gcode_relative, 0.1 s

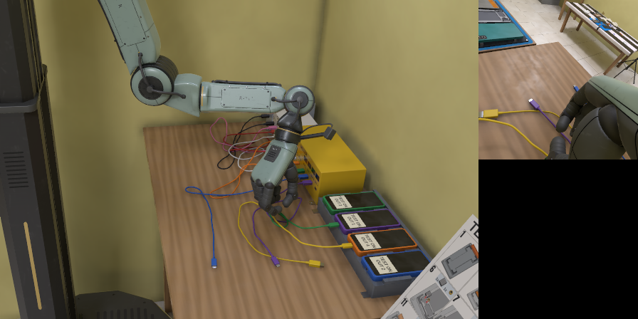R 481 -221 82, 21 -9 -97, -85 -51 -14, 1, tips 22 42 128, 24 71 130, 8 52 89, -13 48 80. Base. Camera 127 -1262 830, 20 85 -49, 98 -20 5

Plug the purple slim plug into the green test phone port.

G91 G1 X-7.1 Y-13.1 Z-6.5 A0.3 B1.6 C-4.6 S0.6
